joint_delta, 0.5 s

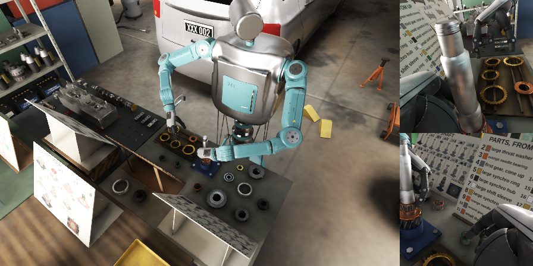R joints 16 63 -34 121 63 -41 35, 400 -201 133, -13 49 -86, 97 25 0, 50, tips 15 2 124, 15 91 125, 6 44 75. L joints 58 23 -68 79 92 -57 -13, 441 -9 114, -44 -24 -87, -49 87 0, 20, tips 15 -24 124, 14 -72 125, 6 -45 63. Torso joints 350. Base. Camera 1062 423 1105, -54 -40 -74, -56 83 -4

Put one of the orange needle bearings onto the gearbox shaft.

R500499500500500500500499t500500500i500500500m500500500 L488493500480499507479487t500501500i500499500m500500500 B500500500
